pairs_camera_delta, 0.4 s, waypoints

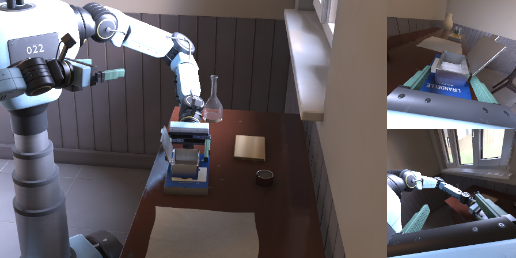R -231 -156 1360, 60 -19 78, 79 27 -55, 110. L -18 74 1454, -6 64 -77, -100 -4 4, 95. Camera 1583, 2 -90 -44

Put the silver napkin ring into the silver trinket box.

R: position x=+0 y=+0 z=+0 | L: position x=+22 y=-50 z=+12 rotation rx=+7.3 ry=+2.3 rz=+0.8
